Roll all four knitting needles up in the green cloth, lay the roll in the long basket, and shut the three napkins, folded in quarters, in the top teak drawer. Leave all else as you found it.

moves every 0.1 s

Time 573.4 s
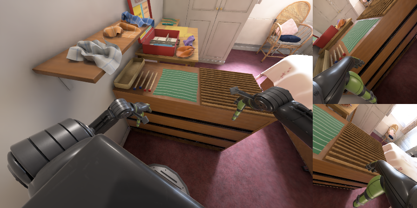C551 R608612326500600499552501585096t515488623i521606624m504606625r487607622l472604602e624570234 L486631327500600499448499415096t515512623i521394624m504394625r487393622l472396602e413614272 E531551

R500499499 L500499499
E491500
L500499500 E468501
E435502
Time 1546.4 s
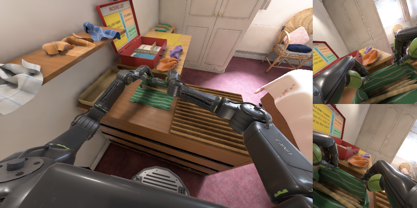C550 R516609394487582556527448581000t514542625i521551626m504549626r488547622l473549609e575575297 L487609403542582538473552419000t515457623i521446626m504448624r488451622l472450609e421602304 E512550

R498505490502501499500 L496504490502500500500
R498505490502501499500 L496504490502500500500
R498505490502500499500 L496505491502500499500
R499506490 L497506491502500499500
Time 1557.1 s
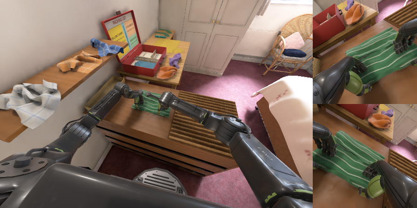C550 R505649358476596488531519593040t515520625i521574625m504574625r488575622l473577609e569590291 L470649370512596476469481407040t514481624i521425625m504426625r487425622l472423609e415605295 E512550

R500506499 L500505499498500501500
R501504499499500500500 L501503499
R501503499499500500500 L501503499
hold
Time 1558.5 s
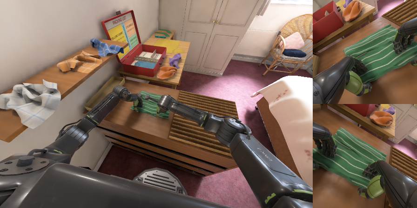C550 R503651353476596487531520593041t515519625i521574625m504575625r488575622l473577609e569591291 L468651365512596475469480407041t515481624i521425625m503424625r487425622l472423609e412607291 E512550

R497501486m499501500r500501500 L497499488t500501500
R497501486 L497499487
R497501486t500499500 L497499487i500499500m501500501
R496501485500500500500m500501501 L496499487
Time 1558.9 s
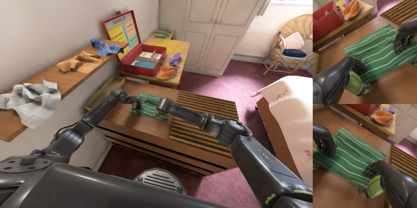C550 R501651348476596488531520593042t515519625i521575625m504576625r488576622l473578609e571592289 L467651360512596475469480407042t515482624i521425625m504424625r487424621l472422609e409607288 E512550

R496501485 L496499486500500500500
R496501485 L497500486
R497501485i500501500l500501500 L497500487t500501500m500499500r500499500l500499500
R497502486 L497500487500500500500
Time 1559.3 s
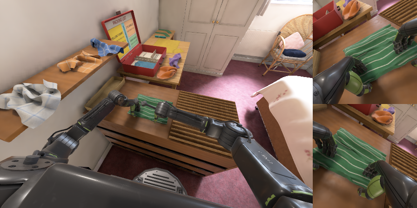C550 R500651343476596488531519593043t515518625i521575625m504576625r488576622l473578609e572594288 L465651355512596476469480407042t515482624i521425625m504424626r487424621l472422609e405607284 E512550

R497502487e501501499 L497500487
R496502486 L496500487500500500500
R497502486t500499500m500501500 L496500488i500499500
R497502487 L497500489
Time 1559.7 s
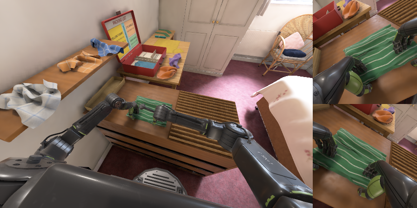C550 R498651338476596488531519593043t515518625i521576625m504576625r488576622l473579610e572595288 L463651349512596476469481407044t515482624i521424625m504423626r487423621l472422609e401607280 E512550

R498502489 L498500490
R498502490500500500500r500501500 L498500491500500500500m499501499
R498502490i500501500l500501500 L498500492t500501500m499500499r500499500l500499500
R498502491 L498500493
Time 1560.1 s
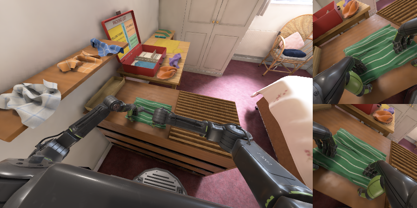C550 R497651334477597489531518593044t515517625i521576625m504577625r488577622l473579610e572596287 L462651346512596476469481407044t515483624i521424625m504423625r487423621l472421609e399606277 E512550

R499502493 L499499494
Rm501500501
Lm501500501r501500500
hold
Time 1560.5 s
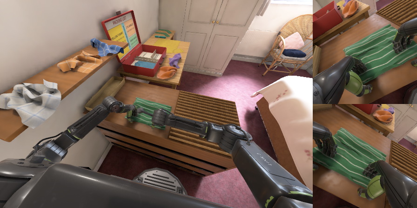C550 R496651333477597489531518593045t515517625i521577625m505577625r488578622l473579610e572596287 L462651344512596476469481407045t515483624i521424625m504423625r487422621l472421609e398606276 E512550

Rr499500500
Rm500501501
Rm499501501
Lr499500500
R500502496t500499500r500501500 L500500498i500499500m500499500
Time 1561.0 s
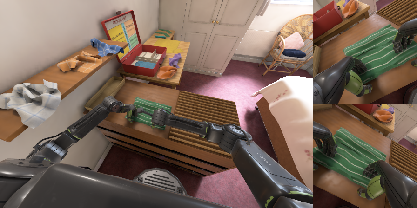C550 R496651333477597489531518593045t515517625i521577625m504577625r487577622l473579610e572596287 L462651344512596476469481407044t515483624i521424625m504424625r488422621l472421609e398606276 E512550

R499502494 L499500495
R498502491i500501500m500501501l500501500 L498500492t500501500m499498500l500499500
R498502488 L498500490r500499500
R497502487t500499500i500501500m500502501 L497500488i500499500m499498500
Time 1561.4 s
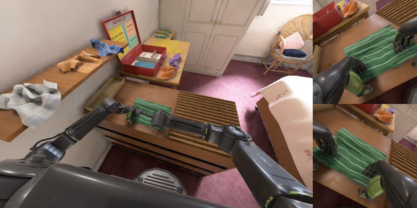C550 R495651331477597489531518593046t515517625i521577625m504578625r487578621l473580610e572597286 L461651342513596477469481407046t515484624i521423625m504422625r487422621l472420609e396606274 E512550

R497502486 L496500487500500500500m500499501
R496502485t500499500i500501500m499502501r500501500l500501500 L496500487t500501500m500499501l500499500
R496503485m499501501e499502499 L496500486
R496503485t500499500i500501500 L496500485t500501500i500499500r500499500
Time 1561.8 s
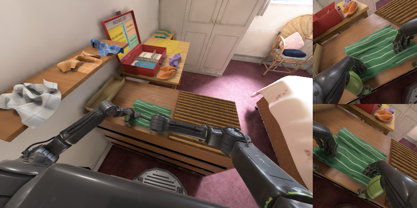C550 R494650326477597490531518593049t515516625i521578625m504580625r487579621l473581610e572598286 L459651337513597477469482407048t515484624i521422625m504420625r487421621l472419609e393604270 E512550

R496503484 L496501485
R496503484t500499500i500501500r500501500l500501500 L497501486t500501500m501500500l500499500
R497503485499500500500 L496501486
R497503486t500499500i500501500m500501501r500501500 L496501487500500500500t500501500i499499500r500499500
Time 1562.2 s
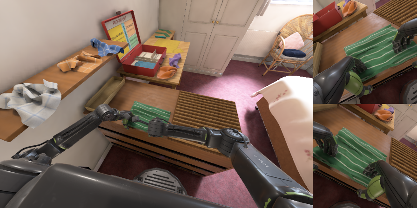C550 R492650320477597490531517594050t515515625i521579625m504580625r487579621l473582610e571600285 L457651332513597477469482407050t515485624i522421625m504420625r487421621l472418609e389602266 E512550

R497503488 L497500489
R497503489t501499500i500501500r500501500l500501500 L498500491t500501500i500499500l501499500
R498503491500500500500 L499500493m499500500
R499504492501500500500t500498500i500501500r500502500 L499501494501500500500t500502500i500498500m499499500r500499500l500498500
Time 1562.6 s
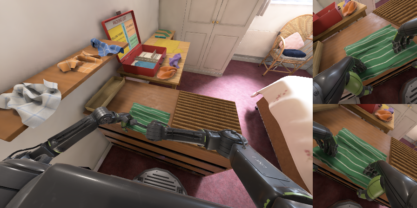C550 R491650317477597490531517594052t515514625i521580625m504581625r487580621l473583610e570601284 L456651329513597478469483406051t515486624i521420625m505419625r487420621l472418609e387601263 E512550

R499504494502500499500 L499502495504500499500l500499500
R500506494505500498500t500498500i500502500m499501500l500501500 L499503496507500498500m500499500r500498500l500499500
R499507493510500497500i500501500m499500500 L499504496510500497500m500499501
R499508493513500496500i500502500m499501500r501501500l500502500e493504498 L498505495513500496500t501501500i500499500m500498501r500498500l500499500
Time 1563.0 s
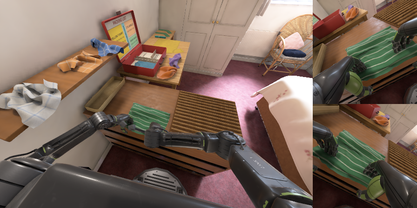C550 R491651316480598498531508595055t515512625i521581625m504583625r487582621l473584610e569602283 L456651327515598486469491405054t514488624i521419625m504418625r487418621l472416609e385600257 E512550

R499509494515500495500t500499500i500501500 L499506495516500495500
R500509495516500495500t500498500i500501500m500500501r500502500 L499507496517500494500t500502500i500498500m499497501l500498500
R500509495515500495500i500501500 L499507496516500494500r500499500l500499500
R501509497514500495500t500500499i499500500m500499501r499500500 L499507497515500495500t500501500i500500501r501500500
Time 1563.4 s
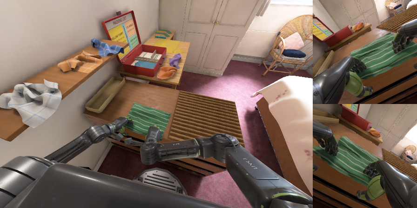C550 R491654313489596525531480593058t515511625i521583625m504584625r487584621l473585610e566605280 L457654325525596512469520407057t515489624i521417625m504417626r487417621l472414609e386602241 E512550

R501508498513500496500i500499500m500498501r500499500e490504497 L500506499514500496500m500499500l500501500
R501508499512500497500t500502500m500499501r500494500l500495500e491505496 L500506500513500497500t500497500i500502500m500501500r500506500l500506500
R501507501511500497500t500507500i500496500m500497500l500494500e493510491 L501506500512500496500t500492499i500504499m500503499
R501507501511500496500t501511500i500494500m500496500e494515486 L501505500512500496500t501488499i500506499m500504499
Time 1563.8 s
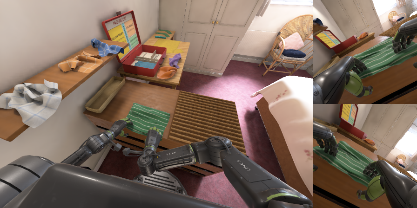C550 R491656313494591542529462588056t515512624i521582625m504583625r487581621l473582610e562608278 L457656325530591529471538412055t515488624i521419626m504417625r488420621l472419610e392606230 E512550

R502508501511500496500t500499500i500500499m500498500r500501500l499503500e495515484 L501505501511500497500t500501500i500499500m500502500r500498500l500497500
R502507501510500497500t500496500i500502500m500498500l499503500e496514484 L501505502511500497500i500498501l500497500
R502506502510500497500i500502500e497513485 L501504502510499496500m500500501
R502505503509500498500t500503500i500498500m500500501l500495500e497513485 L501503502509499497500t500497500i500502500r500505500l500505500
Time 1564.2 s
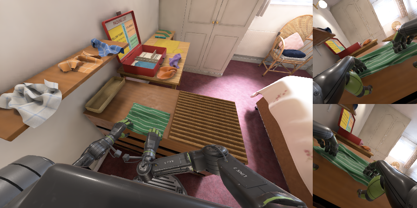C550 R492658314500581558526444579052t515514624i521580625m504582625r487581621l472583610e560614272 L457658326535581546474556421052t515486624i521419626m504419625r487419621l472417610e399610223 E512550

R502504503509500498500t500509499i500495500m500499500r500499500e498512485 L501502503509500497500t500491499i500505499m500502499r500506500
R502503504509500497500e498510486 L501501503509500497500m500502499
R502502504508500497500t500506500i500497500m500497500l500498500e497507489 L501501503508500497500t500493500i500504500m500502500r500503500l500503500
R502502503507500498500t500505500i500496500m500497500r500499500l500498500e497505492 L502501503508500498500t500495500i500503500m500502500r500501500
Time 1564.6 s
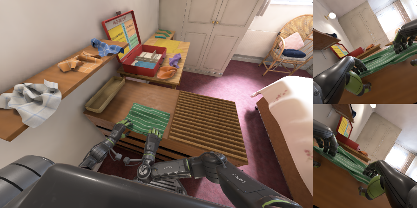C550 R491658318503573568523433571041t515523624i521576625m504581625r487580621l473578610e558618268 L456658329539573556477567429040t515477623i521424625m504421625r487424621l472423610e403612223 E512550

R502501502506500499500t500506500i500495500m500496500l500497500 L502501503506500498500t500495500i500504500m500503500r500501500l500503500
R502501502504500499500t500507499i500494500m500496500r500499500l500497500e498504494 L501500502504500499500t500503500i501500500m500501500r500501500l500501500
R501501502502500499500t500493501i500499500m500496500r500495500l500501500 Lt500507501m500503501l500498500
R501501500m500497500 L501499500501500500500t500506501
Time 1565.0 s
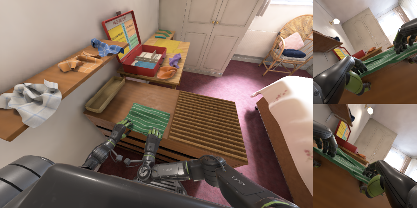C550 R491658319505568573522428566033t515527624i521573625m504577625r487578621l473575610e557619266 L457658330540568561478572434038t515478624i522426625m504423625r487426621l472424610e405614222 E512550

R501501500i500501500m499497500 Li499500500m500502500
Li499500500r500499500
Rm500496500
Rm500495500
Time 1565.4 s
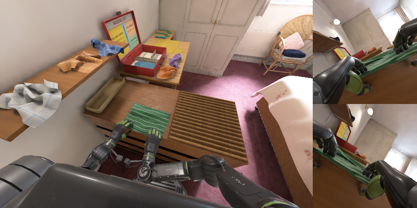C550 R492658317505568573522428565041t515519625i521574625m504577626r487576621l473577610e558619264 L458658328540568561478572434040t515480625i521426625m504425625r487425621l472423610e406614220 E512550

L501501501
L500501502
Rm500495499
Rm500494499 Lm500501500
hold
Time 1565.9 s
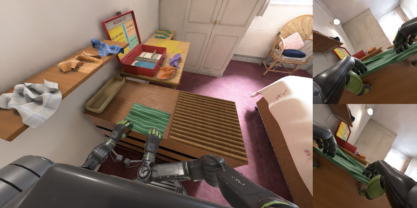C550 R492658317505568573522427565041t515519625i521574625m504576626r487575621l473577610e558619264 L458659328540568561478572434040t515481625i521426625m504425625r487425621l472423610e406615221 E512550

hold
Rm500494498 Lm500502500
Rt500501500m500493498 Lt500499500m500501500r500503500l500503500
R501502501 Lt500494499i500502500r500506500l500506500
Rt500502500m500496499r500497500l500497500e501503495 Lt500498500m500503500r500502500l500502500
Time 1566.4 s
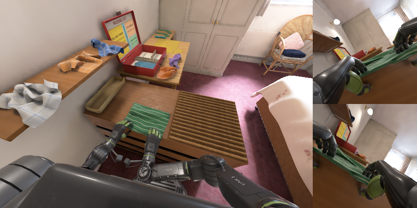C550 R492658317505568574522427565040t515519625i521574625m504575625r487575621l473577610e558619264 L458659329540568561478572434039t515480625i521426625m504425625r487426621l472425610e406615221 E512550

R501502502500500500500t500501500i500499500m500495499r500499500l500499500 L501500500t500495499i500502500m500502500r500504500l500503500
R502502502t500501500m500498500r500497500l500497500e501504493 L501500500499500500500t500501500i500502500m500503500r500502500l500499500
R502502502m500496500r500499500l500501500e502503494 Lt500496500i500502500m500502500r500505500l500503500
R502502502m500499500r500497500l500499500 L501500501t500500501m500504499r500502500l501500500
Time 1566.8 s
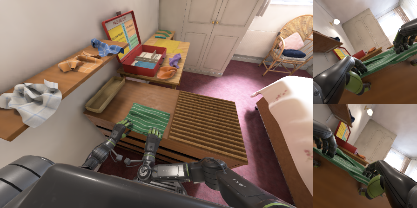C550 R492658317505567574521427565038t515521625i521573625m504575625r487574622l473574610e558621262 L458658329540568561478572434033t515476624i521429625m504426626r487428622l472428610e406614221 E512550

R502502502498500501500t500505499i500498500r500495500l500496500 L501499501499500500500t500496499i500502500m500503499r500506500l501504500
R502501502497500502500t500508499i500496500m500498500 L501499500497500501500t500501500m500504500r500503499l500500499
R502500502494500502500t500509498i500496499r500499500 L501499500496500501500t500496499m500501500r500505499l500503500
R502500502492500502500t500499500i500499500m500497500l500501500 L501498501495500501500t500500501i500502500m500503500r500503499l500499500
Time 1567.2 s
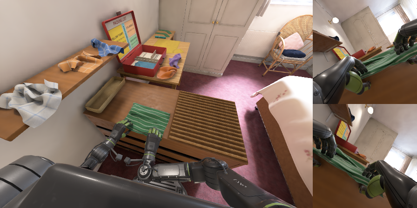C550 R493658318504570571522430567029t515528624i521570625m504574625r487573622l473571610e559621262 L458658329540570559478570432029t515474624i521431625m504428626r487430622l472430609e405614221 E512550

R502499502491500503500t500499500i500498500m500499500r500499500l500498500 L501498501494500502500t500497500m500502500r500505500l500503500
R502499503490500504500t500503500i500497500m500498500 L501498501493500502500t500495499i500503499m500503499r500505500l500503500
R502499503490500504500 L501498501493500502500t500494498i500504499m500503499l500504500
R502499502490500503500i500497500 L502499501494500502500t500495499r501503499
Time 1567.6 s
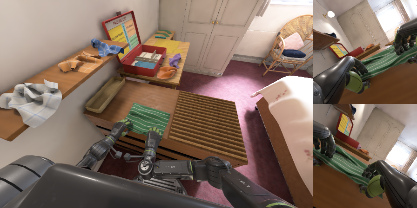C550 R493657318501578562525440576028t516529624i521569625m504574625r487573622l473569610e562620263 L458657329538576553476563426022t515470623i521435624m504431625r487431622l472434609e401612223 E512550

R502499502492500503500t500504499m500497500l500499500 L501499501495500502500
R502500502494500503500i500497499l500498500 L501499501496500501500m500502500
R501500502496500501500m500497500r500499500 Lr500502499l500501500
L501500501499500500500m500503500
